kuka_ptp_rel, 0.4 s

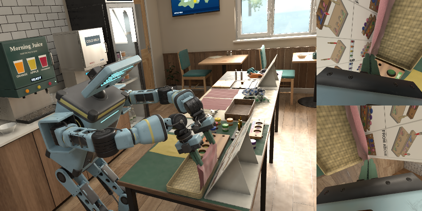R joints 125 20 -91 68 75 -77 -38, 708 -139 157, 42 -3 -91, 91 -4 42, 2. L joints 124 9 -90 56 76 -76 -44, 719 61 156, 42 -2 -91, -91 6 -42, 2. Torso joints 369. Base. Camera 991 -1041 769, -42 85 -33, 91 40 -12

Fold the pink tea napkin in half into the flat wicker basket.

R: PTP_REL {A1 -0.14, A2 0.48, A3 -0.06, A4 1.18, A5 -0.26, A6 -0.04, A7 0.74}
R: GRIP(0.4)
L: PTP_REL {A1 -0.14, A2 0.58, A3 -0.10, A4 1.42, A5 -0.27, A6 -0.04, A7 0.89}
L: GRIP(0.0)
